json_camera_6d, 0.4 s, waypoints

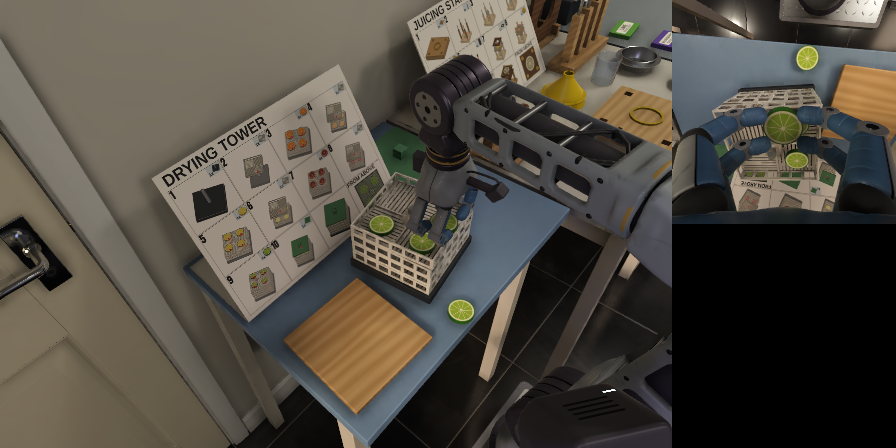R 174 1 779, 13 63 77, -61 66 -44, 29, tips 18 -24 130, 18 21 130, -18 21 130, -18 -23 131. Camera 1538, -9 -68 -73
{"arm": {"position": [0.174, 0.001, 0.779], "rotation": [0.783, 0.409, -0.469, -0.608, 0.663, -0.436], "gripper": 0.029, "thumb": [0.018, -0.024, 0.130], "index": [0.018, 0.021, 0.130], "middle": [-0.018, 0.021, 0.130], "ring": [-0.018, -0.023, 0.131]}}

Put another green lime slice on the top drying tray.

{"arm": {"position": [0.136, -0.066, 0.836], "rotation": [0.750, 0.451, -0.484, -0.636, 0.694, -0.338], "gripper": 0.014, "thumb": [0.018, -0.023, 0.129], "index": [0.018, 0.017, 0.128], "middle": [-0.018, 0.018, 0.129], "ring": [-0.018, -0.018, 0.129]}}
